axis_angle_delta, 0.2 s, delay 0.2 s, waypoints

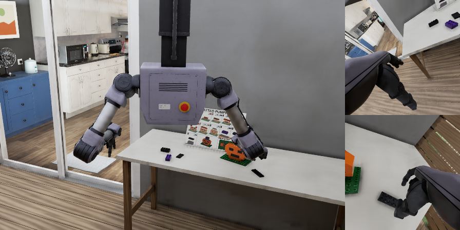R 351 -552 86, 0 0 -100, 22 -98 0, 23, tips 16 20 109, 23 72 110, 5 44 74, -11 40 65, -27 38 59. L 330 350 148, 0 0 -100, -100 0 0, 96, tips 15 12 123, 26 -105 124, 5 -106 125, -16 -106 122, -40 -102 103. Base. Camera -1423 40 929, 95 -3 -30, -2 -100 2

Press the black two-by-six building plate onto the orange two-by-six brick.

right position: -0.8 -0.4 -3.3; rotation: -0.03 0.05 -1.00 3.7; gripper: 2.4; thumb: -0.1 -0.2 0.0; index: 0.0 0.2 0.0; middle: 0.0 0.0 0.1; ring: 0.0 0.0 0.0; little: 0.0 0.0 0.1
left position: 0.0 0.0 -0.1; rotation: 0.98 -0.09 0.16 0.1; thumb: 0.0 0.0 0.0
base: 0.0 0.0 0.0
